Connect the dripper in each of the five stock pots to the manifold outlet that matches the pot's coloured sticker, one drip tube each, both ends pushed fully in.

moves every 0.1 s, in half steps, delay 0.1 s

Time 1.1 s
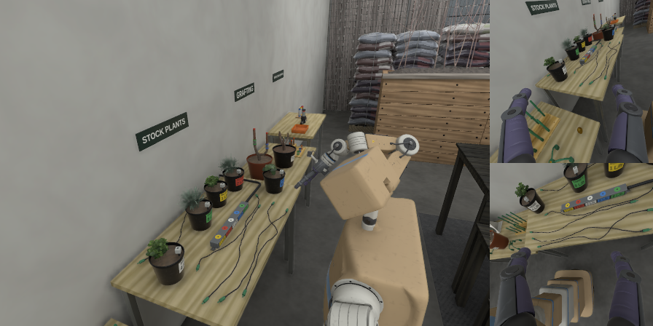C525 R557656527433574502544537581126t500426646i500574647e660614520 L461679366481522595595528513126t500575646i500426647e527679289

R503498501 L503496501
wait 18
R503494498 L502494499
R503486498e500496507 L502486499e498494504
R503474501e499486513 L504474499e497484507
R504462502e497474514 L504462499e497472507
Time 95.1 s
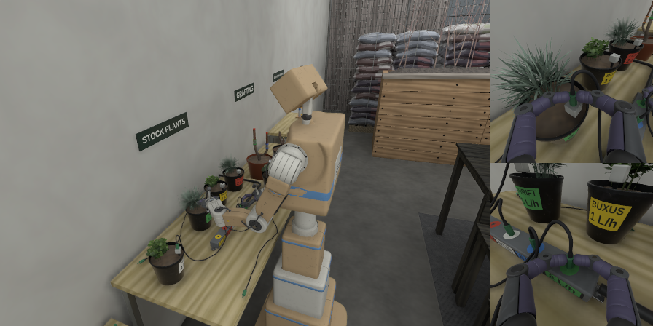C525 R481732609407536491490499599007t500486629i500510631e583675588 L436700574466534588593501536007t500514630i500491631e506668482

Rt500510494i500483489 Li500523483
Rt500503498i500494497 Lt500490493i500516488
Rt500499500i500501500 Lt500500498i500501496
Rt500497500i500503500 Lt500507500i500490499
Rt500495500i500505500 Lt500508501i500488500
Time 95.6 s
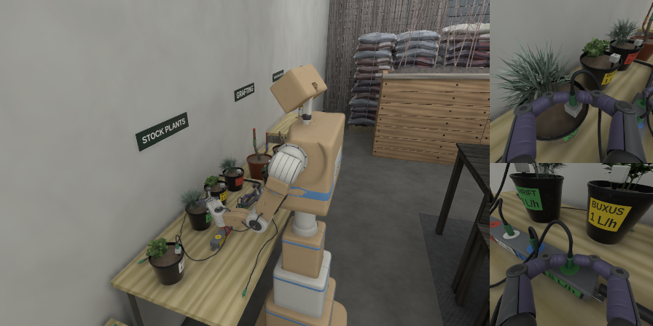C525 R481732609407536491490499599009t500485629i500511631e583675588 L436700574466534588593501536009t500515629i500490630e506668482

Rt500490501i500512499 Lt500507501i500488501
Rt500493501i500510500 L502496499t500503501i500495501
Rt500498500i500506500 Lt500501500
Rt500502500i500501500 Lt500499500i500501500
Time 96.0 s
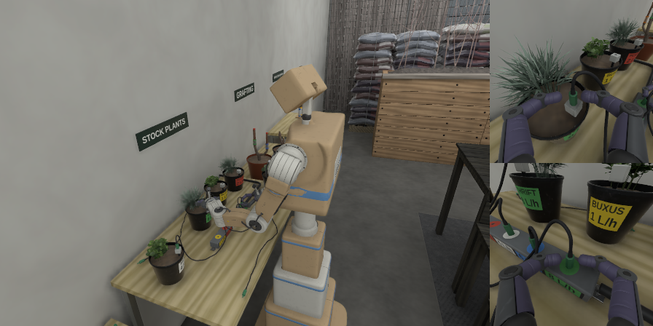C525 R481732609407536491490499599028t500476630i500521631e583675588 L436700574466534588593501536027t500522630i500478631e506668482

hold
L502496496
R507494500 L505494489
R519490500 L511490476
R543480500 L521480452
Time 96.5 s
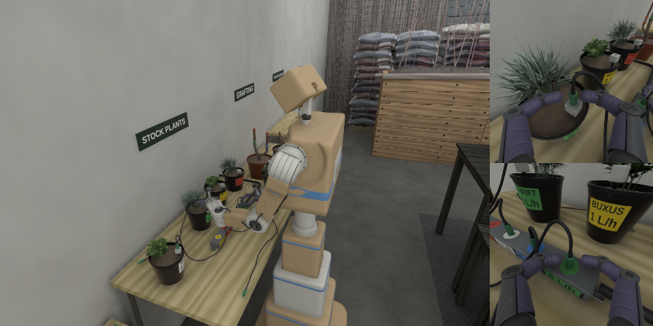C525 R482731609407536491490499599026t500479630i500521631e584675588 L436700573466533588593501536025t500521630i500479631e507669482

R564472503502500499500 L531472427498500501500
R575472501507496496500 L537484414492502503500
R572480496511492491500 L541502413484506505500
R555492493520484482500 L542524415472510509500
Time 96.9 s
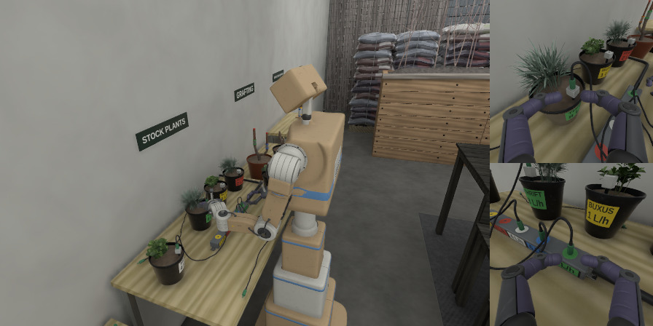C525 R495727609408539490488496599026t500479630i500521631e597674583 L443697558466537587593503535025t500521630i500479631e517674470

R539504491528478474500 L548538416463512510500
R532510494532476469500 L550544419462512511500
R528512498534474468500 L554544422461512509500
R526510502534474468500 L556542422459512510500
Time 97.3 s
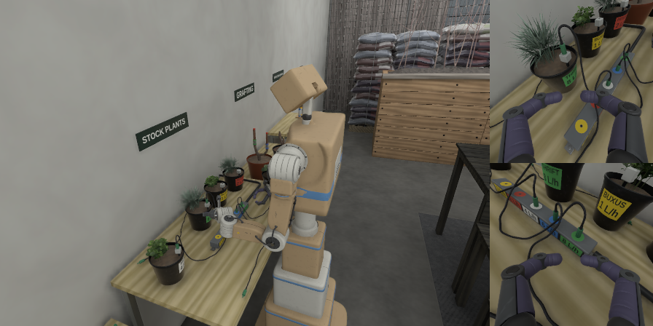C525 R504729608420558487471481594026t500479630i500521631e603673586 L453705540469555577595518525025t500521630i500479631e523675457

R523510506534476468500 L559538425458510509500
R524510508533478466500 L559536425459510508500
R526508507531478467500 L555534423458510506500
R525504505531478467500 L551534421457510504500
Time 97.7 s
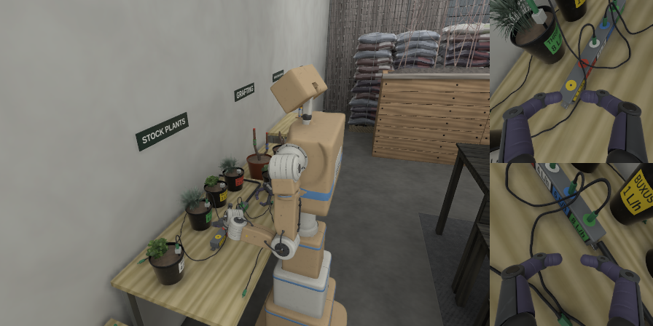C525 R509731609436576490451470582026t500479630i500521631e603673589 L463713526470572563595529513025t500521630i500479631e529675450

R526502507533478466500 L546534417457508504500
R526500507531478467500 L539534414458508501500
R529498507530478466500 L537534406455508501500
R530494509530478466500 L532530407456508498500
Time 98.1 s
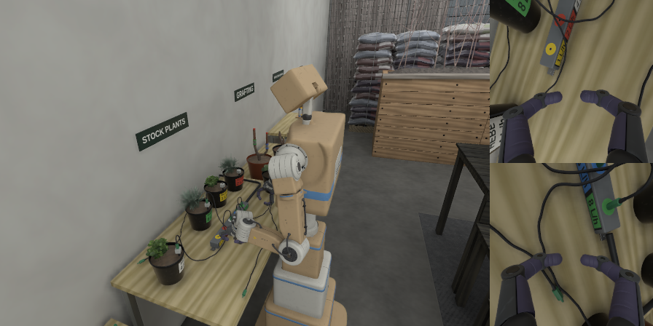C525 R516733611459591502429467562026t500479630i500521631e602673595 L473722505471588537594533495025t500521630i500479631e535672438

R531490511530476466500 L533530404455508496500
R533488510529476464500 L531522405453508495500
R533484510528478462500 L533516404451510491500
R535478510528478462500 L538506405450510490500
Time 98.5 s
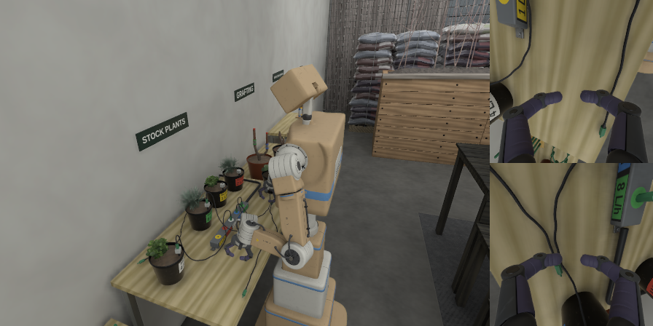C525 R522731614481597517413476542026t500479630i500521631e597673601 L480728484474596508594527479025t500521630i500479631e540671438

R534478509526478464500 L544498406449510488500
R528494506522482468500 L540502419452508489500
R518512502516488477500 L532512440462506489500
R511518502508494487500 L518518466477504494500
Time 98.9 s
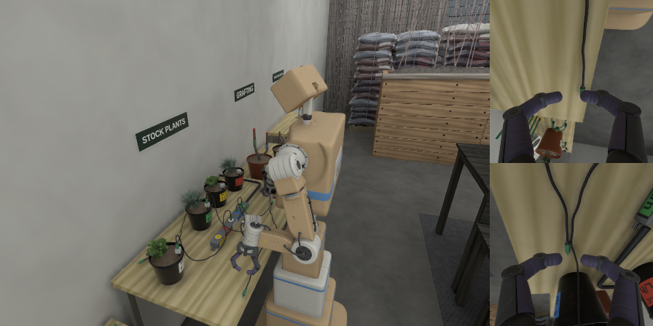C525 R529729616500594533404491526026t500479630i500521631e592673603 L488729465481595477593510466025t500521630i500479631e544671439

R506516501 L508518487
R502508499 L503512498
hold
hold
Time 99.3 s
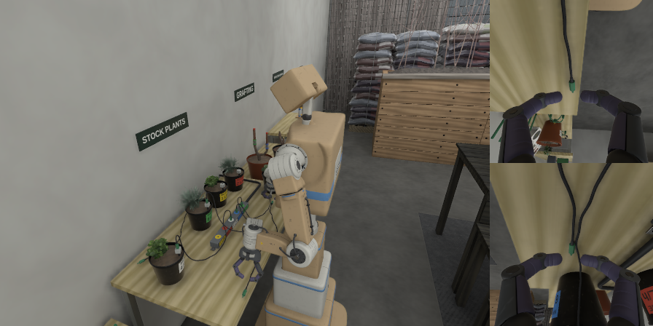C525 R530732616503594535403495524026t500479630i500521631e591673605 L489732462483594470593506464025t500521630i500479631e541670436

hold
hold
hold
R503498501
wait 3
R504508509501502497500
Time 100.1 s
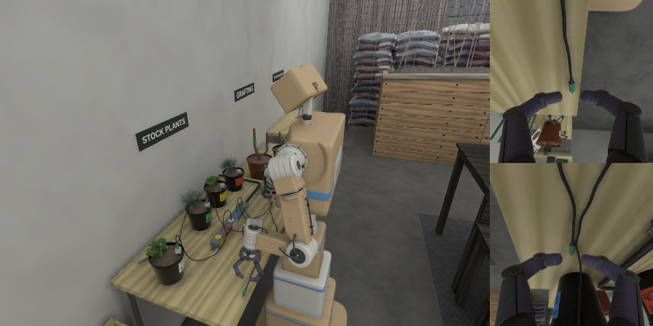C525 R530732616503594535403494524026t500479630i500521631e591673605 L489732462483594471593506464025t500521630i500479631e541670436

R505520523498504494500
R505530533497504492500
R506538534498502494500
R504538528499502496500
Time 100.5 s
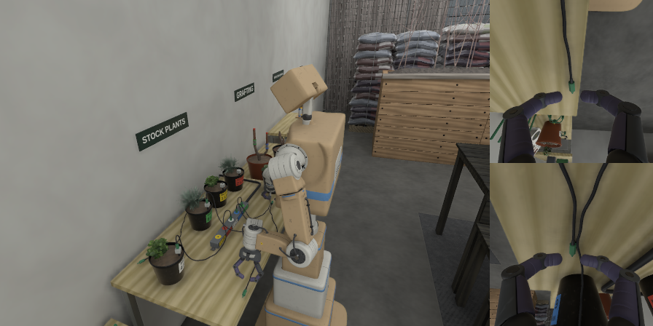C525 R531737621508594534404499527026t500479630i500521631e589672609 L489732462483594471593506464025t500521630i500479631e541670436

R508532519
R513518506
R519508497501502502500
R522502490501510502500
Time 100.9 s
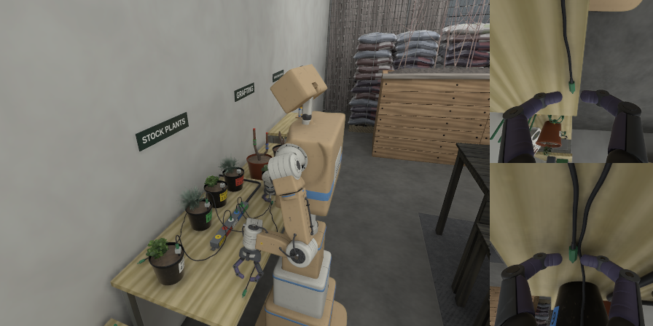C525 R533743625510594534404501528026t500479630i500521631e589671613 L489732462483594471593506464025t500521630i500479631e541670436

R524498489500520500500
R524498489500526500500
R524498486500528500500
R522498486500526500500
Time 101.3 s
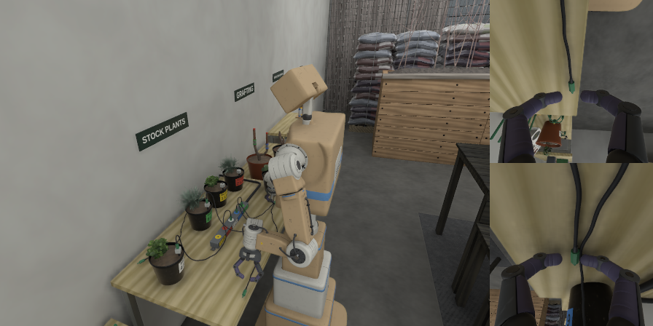C525 R538744623515594532409500541026t500479630i500521631e592672609 L489732462483594471593506464025t500521630i500479631e541670436

R516496487500522500500
R496488483502512506500
R478478478504504509500
R481480482504500507500
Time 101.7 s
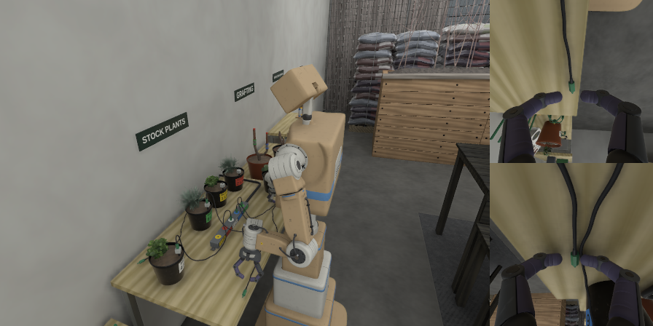C525 R539742619516594531415498553026t500479630i500521631e592672607 L489732462483594471593506464025t500521630i500479631e541670436

R492488491502500503500
R499494498
hold
hold
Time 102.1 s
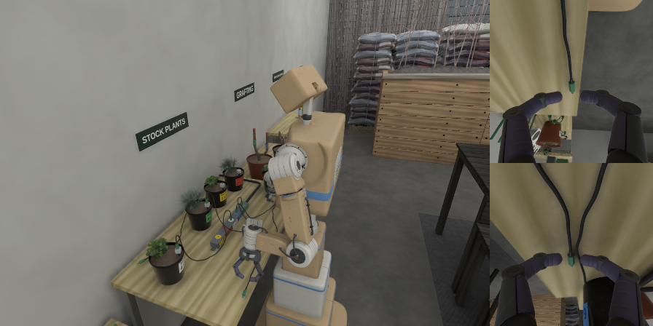C525 R536740618514594532415495553026t500479630i500521631e592673607 L489732462483594471593506464025t500521630i500479631e541670436

R488498489494498502500
R474498479486496504500
R461498470483494507500
R455500465480492506500
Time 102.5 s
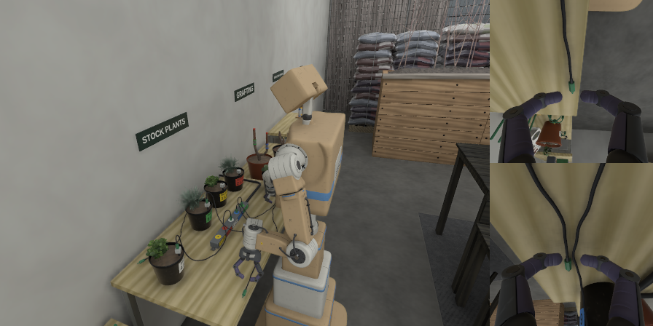C525 R531740614511596525414497551026t500479630i500521631e589674602 L489732462483594471593506464025t500521630i500479631e541670436

R454502463478492507500
R459504467478494507500
R472514480486496504500
R487524492
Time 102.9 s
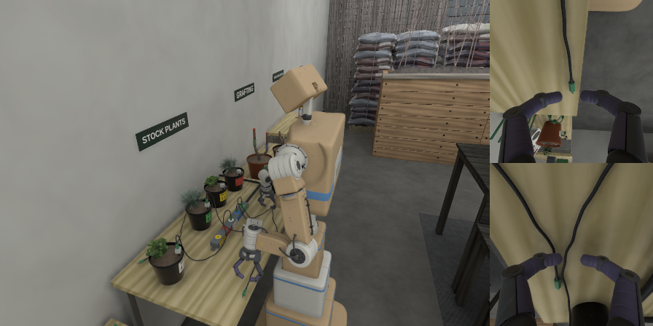C525 R523742607507599512412500547026t500479630i500521631e584675597 L489732462483594471593506464025t500521630i500479631e541670436

R497518509503498501500
R497506521504498499500
R495498529506498498500
R494498535508498497500
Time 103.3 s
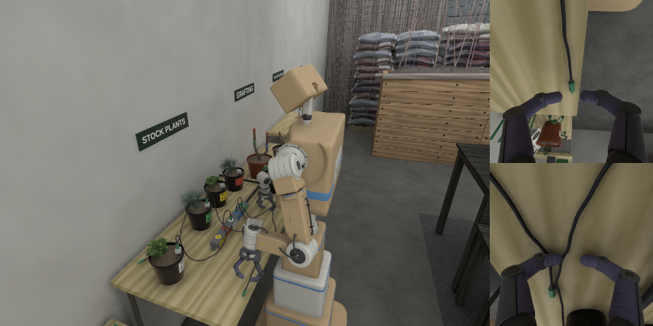C525 R521745610507599513411500546025t500479630i500520630e581674600 L489732462483594471593506464025t500521630i500479631e541670436

R493498536509498496500
R494498538509498496500
R495498537509498496500
R494498535509498496500
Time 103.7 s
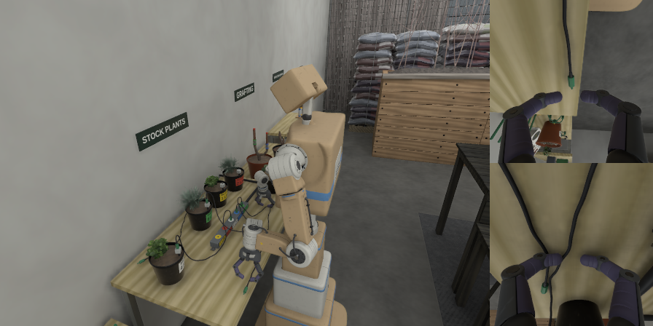C525 R519745618510597520410500544025t500479630i500521630e577673605 L489732462483594471593506464025t500521630i500479631e541670436

R495498532507498496500
R498496526505498497500
R506482513506500498500
R517468501
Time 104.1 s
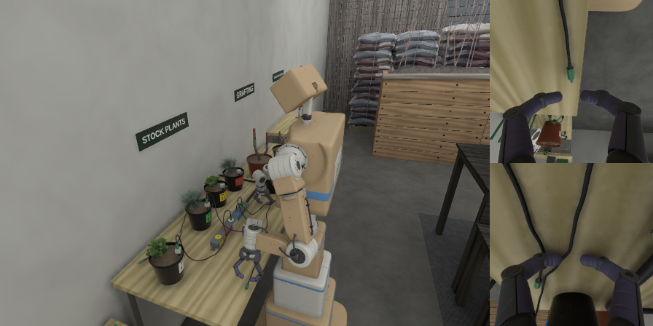C525 R519744624513596525410500544025t500479630i500521630e575672608 L489732462483594471593506464025t500521630i500479631e541670436

R536468493504500499500
R552480488507500500500
R561490486508502502500
R562496485508504502500
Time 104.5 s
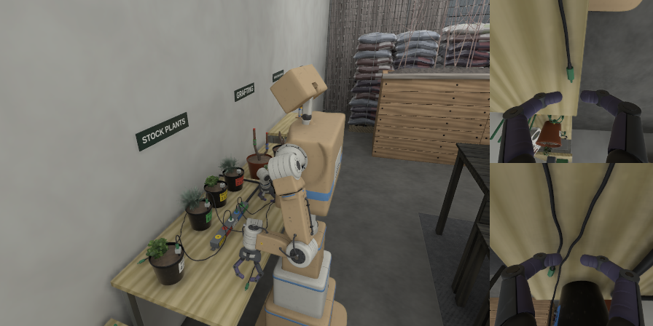C525 R528739622512595529410498544025t500479630i500521630e586673606 L489732462483594471593506464025t500521630i500479631e541670436

R558498486507504503500
R547500488506502501500
R529498493
R512498497
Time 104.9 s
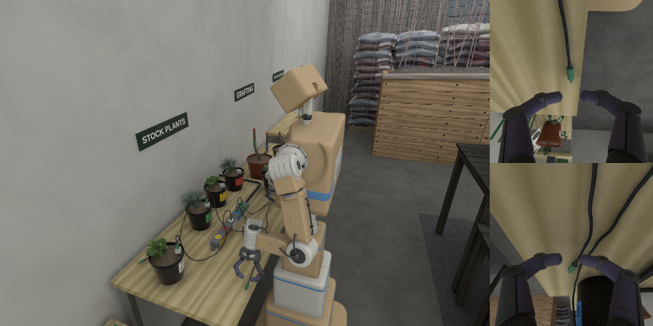C525 R538739620511594533411495545025t500479630i500521630e595672608 L489732462483594471593506464025t500521630i500479631e541670436

hold
hold
L504508509499498498500
L506518520496496498500
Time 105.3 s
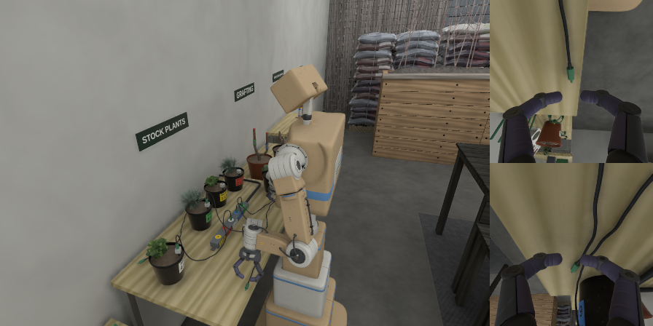C525 R538739620512594533411495546025t500479630i500521630e595672608 L490733463483594470593505465025t500521630i500479631e540671437

L507530524495494496500
L505538523497494495500
L502538511499496496500
L499532496
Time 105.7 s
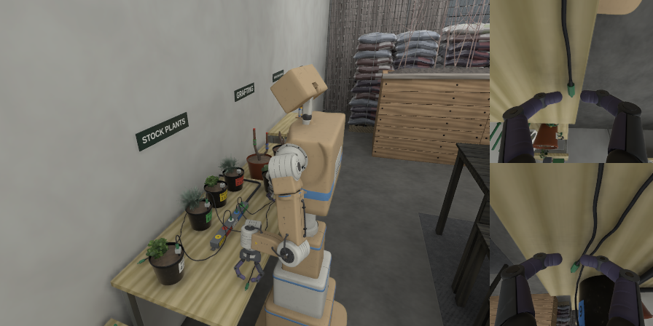C525 R538739620512594533411495546025t500479630i500521630e595672608 L490740467487593467595502468025t500521630i500479631e531672438

L498522489
L500514493500500500500
L502508499
L503506501
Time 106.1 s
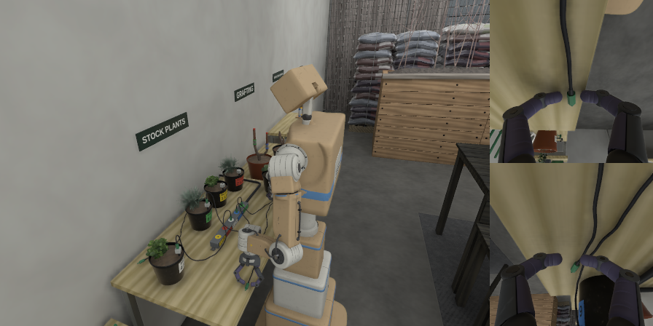C525 R538739620512594533411495546025t500479630i500521630e595672608 L490744466487593467595502468025t500521630i500479631e526671435

hold
hold
L503500501t500496500i500505500
L502500503
hold
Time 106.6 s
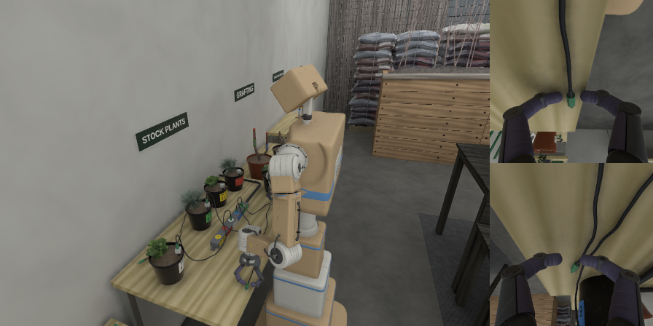C525 R538739620512594533411495546025t500479630i500521630e595672608 L490745466487593467595502468021t500519629i500481630e525671435

Lt500498501i500504501
Lt500498501i500504501
Lt500497501i500504501
Lt500497500i500505500
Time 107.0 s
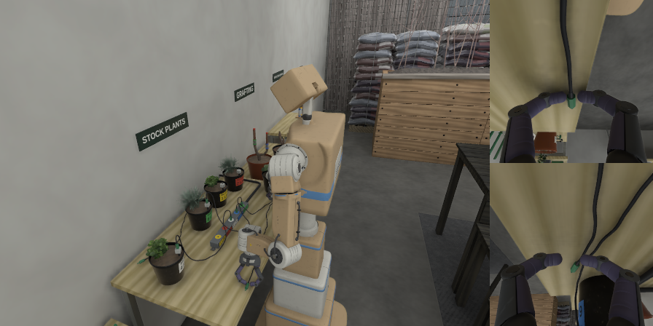C525 R538739620512594533411495546025t500479630i500521630e595672608 L490745467487593467595502468013t500516630i500486630e525671436

Lt500497500i500505500
Lt500501500i500501500
Lt500498499i500505497
Lt500495497i500510494
Lt500492496i500512493
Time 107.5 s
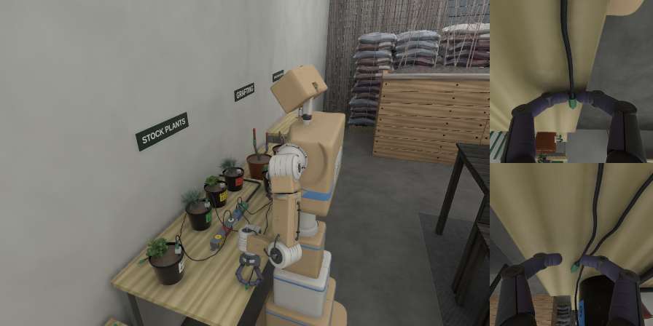C525 R538739620512594533411495546025t500479630i500521630e595672608 L490745467487594467595502469009t500515629i500489630e525671435

Lt500494497i500509495
L501496497t500496499i500505498
L497486492t500497499
L495478484
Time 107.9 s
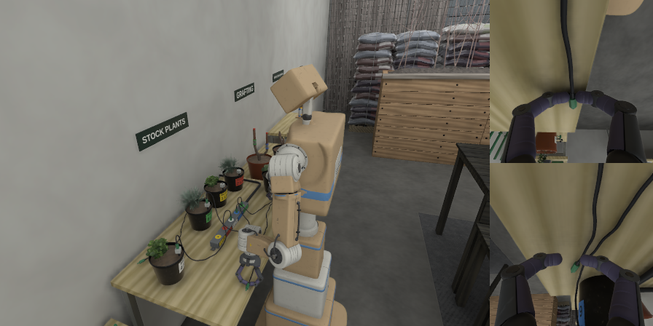C525 R538739620512594533411495546025t500479630i500521630e595672608 L490745466487593467595501468007t500514629i500490630e527671435

L489476469
L481480457
L477484451e514496493
L478488452
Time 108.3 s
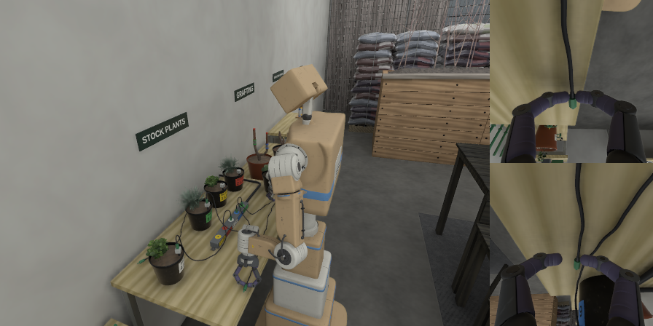C525 R538739620512594533411495546025t500479630i500521630e595672608 L487740459488594467595501468008t500514629i500490630e532671434

L481488457
L487490466
L494494480
L498496494
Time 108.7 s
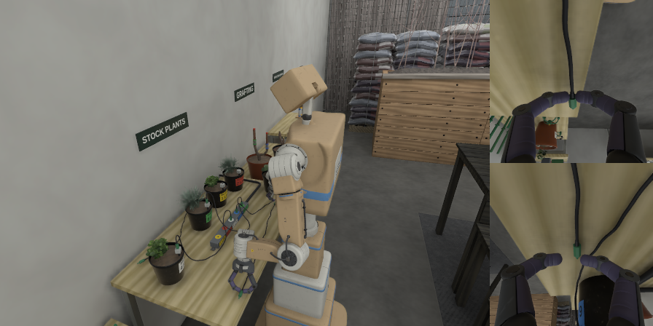C525 R538739620512594533411495546025t500479630i500521630e595672608 L483739452488594467595501468008t500514629i500490630e533670432

hold
hold
hold
hold
R492504491501492502500
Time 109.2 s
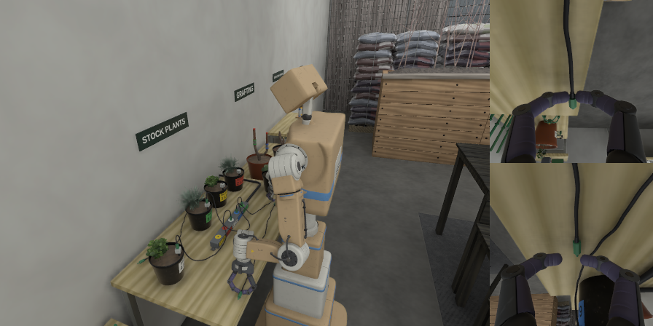C525 R538739620512594533411495546025t500479630i500521630e595672608 L483739451487594467595502468008t500514629i500490630e533670432

R483510485501484502500
R483516489500486500500
R491518497500490500500
R497514499
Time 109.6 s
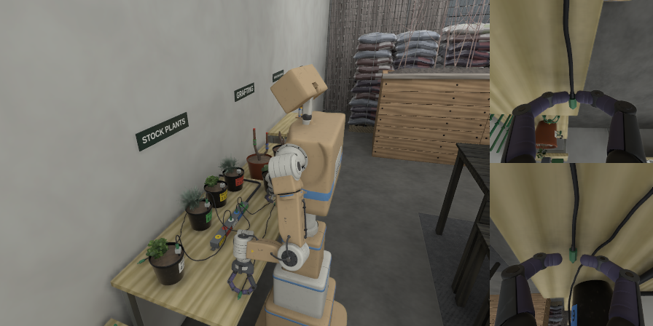C525 R535742618509594534408495538025t500479630i500521630e592671611 L483739451487593467595502468008t500514629i500490630e533670432

R500510500
R502508499498500501500
R502506499
hold
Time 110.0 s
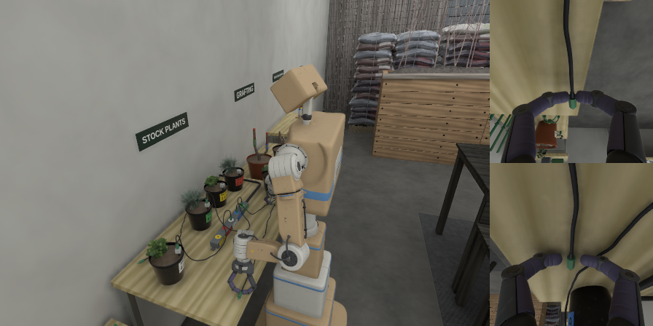C525 R534745618508594534407495536025t500479630i500521630e591670613 L483739451487593467595502468008t500514629i500490630e533670432

hold
Rt500504501i500495500
hold
R499502498i500495500
Rt500503501i500495500
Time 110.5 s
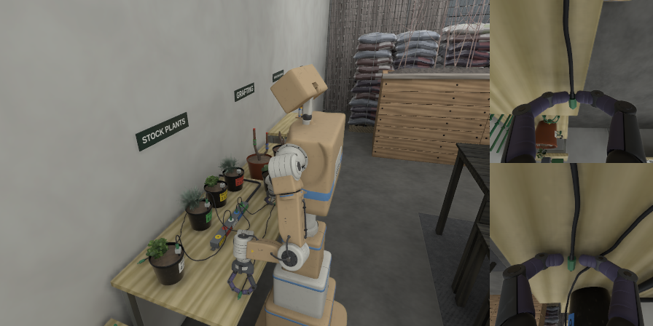C525 R534745618508594534407495536018t500482629i500517630e591671613 L483739451487593467595502468008t500514629i500490630e533670432

Ri500495500
Rt500502501i500495500
Rt500503501i500495500
Rt500503501i500498500
